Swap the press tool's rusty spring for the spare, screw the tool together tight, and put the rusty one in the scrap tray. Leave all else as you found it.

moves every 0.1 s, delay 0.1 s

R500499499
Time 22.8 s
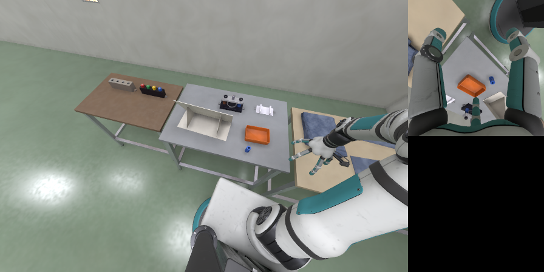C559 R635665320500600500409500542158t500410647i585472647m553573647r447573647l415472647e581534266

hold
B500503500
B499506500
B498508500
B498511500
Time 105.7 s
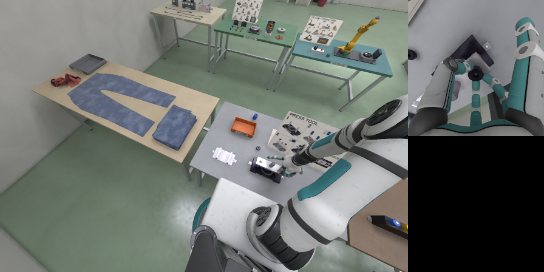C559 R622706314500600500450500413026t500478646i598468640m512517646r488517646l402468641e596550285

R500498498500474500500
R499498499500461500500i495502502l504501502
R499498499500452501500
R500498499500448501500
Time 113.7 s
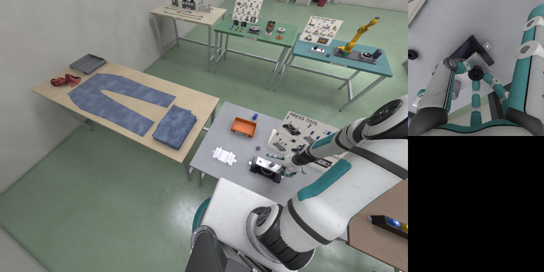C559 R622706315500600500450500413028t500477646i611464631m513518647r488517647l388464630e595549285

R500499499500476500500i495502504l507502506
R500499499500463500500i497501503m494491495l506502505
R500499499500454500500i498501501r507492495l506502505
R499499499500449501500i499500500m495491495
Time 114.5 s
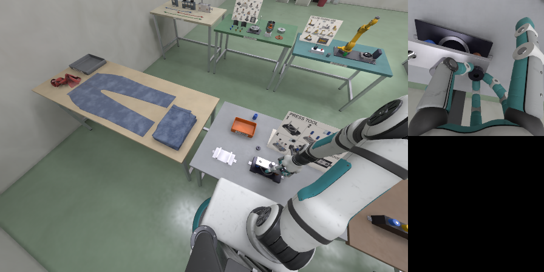C559 R622706315500600500553500415026t500479645i598468641m512517646r488517646l399467639e595549285

R499499499500448500500
R499499499500448500500
R499499499500447501500
R499499499500447501500
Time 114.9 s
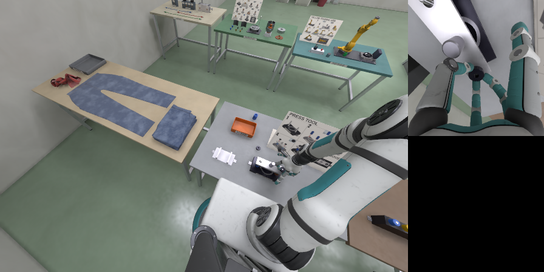C559 R622706314500600500597499475026t500479645i594470644m512518646r488517646l401468641e595549285

R499499499500447501500
R498499499500447500500
R498499499500446500500
R498499499500445500500
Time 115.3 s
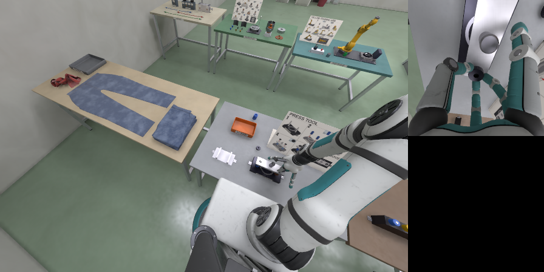C559 R622706315500600500586500551026t500479645i594470644m512518646r488517646l401468641e595549285

R499499499500445501500m495489494
R499499498500445501500
R498499498500445500500
R498499498500446500500
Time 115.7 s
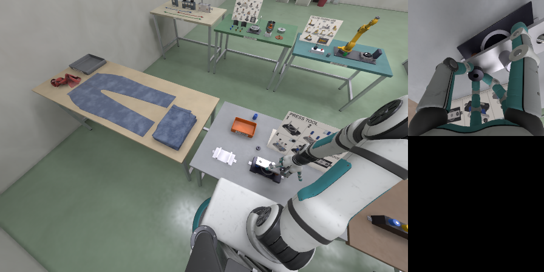C559 R622706315500600500523500597026t500479645i594470644m511518646r487517646l401468641e595549285

R499499498500447500500
R499499498500447500500
R499498498500447500500
R499499498500448500500m496490495r508492495
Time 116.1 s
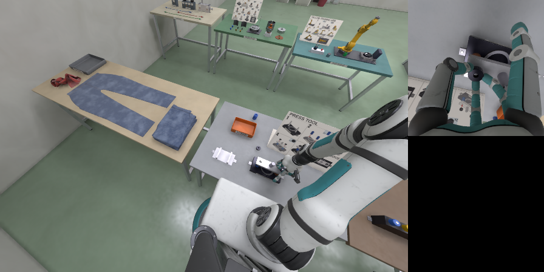C559 R622706315500600500447500585026t500479645i594470644m511517646r487517646l401468641e595549284

R499499498500448500500
R499499498500448500500
R499499498500447500500
R499499498500447500500
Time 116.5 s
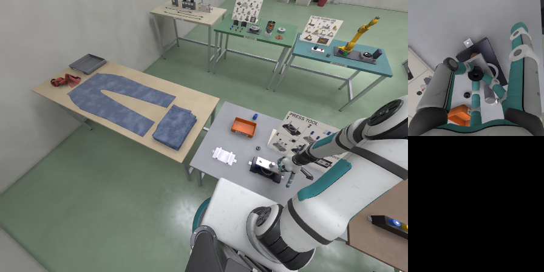C559 R622705315500600500403500524026t500479646i594470644m512517646r488517646l401468641e595549284

R499499498500450500500t500506497m498494497r505495497l499500500
R499499498500456500500t500501500m499499500r501499500
R500498498500473500500t500500499m500501500r499500500
R500498499500502500500t500500499r499501500
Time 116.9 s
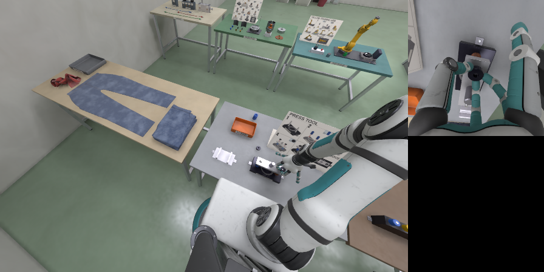C559 R622705314500600500411500454027t500477646i594470644m512517646r488517646l402468641e595549284

R500498499500528500500t500500499m501501499l501500501
R500498499500544500500m501501500r500501500l500500501
R500497499500550500500t500498500m502502500r498502500
R500498499500552500500
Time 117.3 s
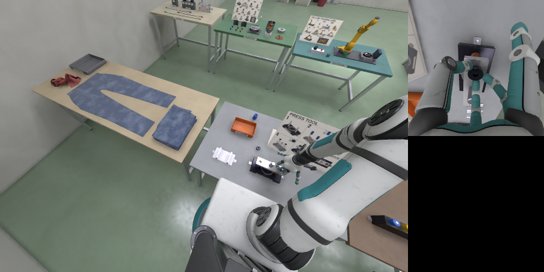C559 R622705314500600500402500481030t500476646i594470644m513519646r487518647l401468641e595549284

R500499499500553500500
R500500499500553500500i509497494m501502500r499502500l494498495
R500499499500552500500i514495490m501502501r499502500l489496491
R499499499500552500500t500499501i514495490m501501501l490497492
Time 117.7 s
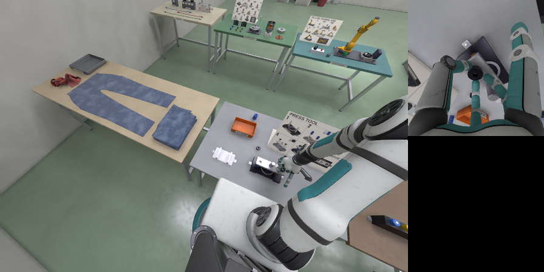C559 R622705314500600500416500555034t500474646i595469643m514520646r485520647l402468641e595548284

R499499499500552500500i510497492
R500500499500553500500i507498494m501500500
R500500499500554500500m501501500
R500499499500554500500
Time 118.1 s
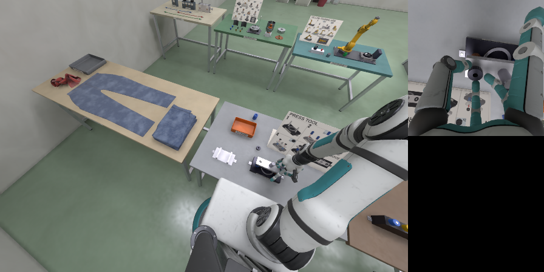C559 R622704314500600500478500598037t500473647i609465633m515521647r484521647l396466637e595548284

R500499499500554500500i503499497l490497491
R500499499500555500500
R500499499500555500500
R500499499500555500500i503499497l496498496
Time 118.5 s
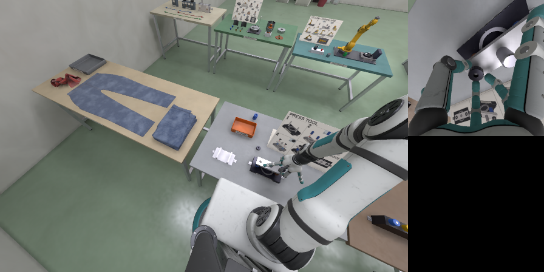C559 R622704314500600500555500584038t500473647i611464631m516522647r484521647l391465633e595549284

R500500499500555500500l497498497
R500500499500554500500l497499497
R500499499501554500500l498499498
R500499499501554500500l499500499
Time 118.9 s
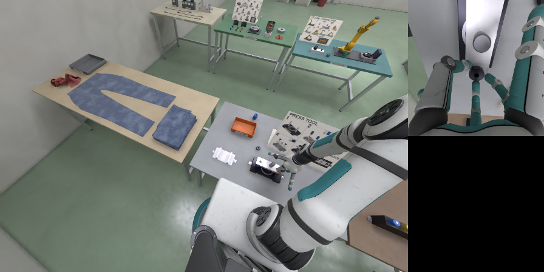C559 R622705314500600499598500518038t500473647i611464630m516522647r484521647l388463630e595549284

R500499499500553500500
R500499499500552500500
R500499499500552500500
R500499499500552500500
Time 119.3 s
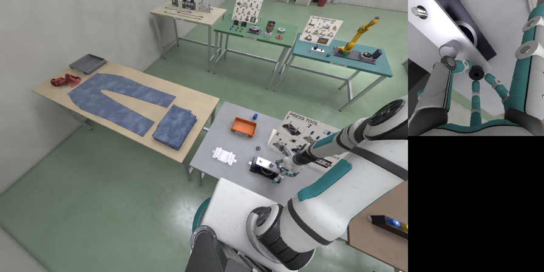C559 R622704315500600500582500443038t500473647i612464630m516522647r484521647l388464630e595549284

R500500499500552500500
R499500499500552500500
R499500499500552500500
R500500499500551500500t500503500i501500499m499498500r501499500
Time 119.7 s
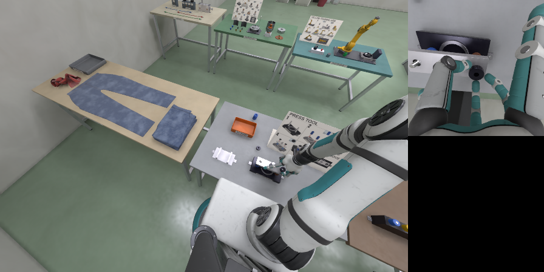C559 R622705315500600500520500402038t500473647i612464630m516522647r484521647l389464631e595549284

R500501499500545500500t500505500m497496500r503496500
R500501499500536500500t500505500
R500500499500520500500t500504500i502499498m497496500r503496500
Rt500503498i502499498m499499499r501499499l499500499
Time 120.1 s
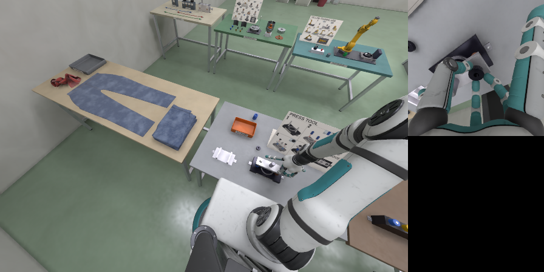C559 R622705315500600500456500410031t500477647i611464631m514519647r486519647l389464631e595549284

Rt500507496i499500500m497496497r503497497l501500501
Rt500511494i496501504m495493495r505494495l504501504
R500499498500497500500i493502506m494493495l506502505
R500499498500484500500t500511495i494502505m494492496r504494497l507502506
